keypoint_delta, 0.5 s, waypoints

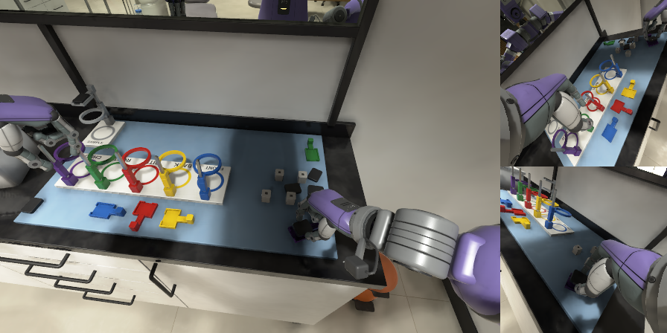R 117 453 228, -25 96 8, -36 -17 92, 14, tips 15 26 125, 15 67 126, 7 43 67, -10 41 59. L -335 294 280, 0 100 0, -63 0 -77, 17, tips 15 -24 124, 15 -70 125, 7 -44 74, -10 -41 66. Base. Head 6 49. Camera 496, 0 75 66, 100 0 0

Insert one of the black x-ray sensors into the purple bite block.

R502507500495497513505502488t500507499i500494498m500500500r500500500 L500500500503500504497500497t500500500i500500500m499500500r500500500 B500500500 E500499
